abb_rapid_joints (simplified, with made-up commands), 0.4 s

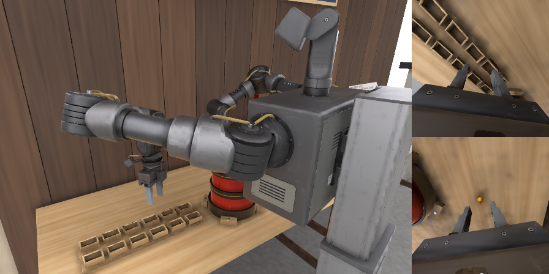R joints 101 13 -126 92 -56 10 -91, 544 -146 70, 0 0 -100, 98 -18 0, 42. L joints 101 35 -113 116 -71 1 14, 466 245 113, 0 0 -100, 41 -91 0, 50. Torso joints 675. Base. Camera -227 657 631, 68 -65 -35, -69 -72 0
T_ROB_R: MoveAbsJ [101.5,13.1,-126.2,92.2,-56.0,10.1,-91.1], v10, fine, tool0;
T_ROB_R: g_MoveTo 42.1;
T_ROB_L: MoveAbsJ [101.3,35.3,-113.0,116.2,-71.2,1.3,13.6], v10, fine, tool0;
T_ROB_L: g_MoveTo 50.0;
Set_torso [674.5];
Set_base [0.0,0.0,0.0];

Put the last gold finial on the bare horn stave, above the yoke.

T_ROB_R: MoveAbsJ [98.5,12.5,-127.2,90.2,-54.6,8.2,-92.1], v60, fine, tool0;
Set_base [0.1,0.0,0.0];
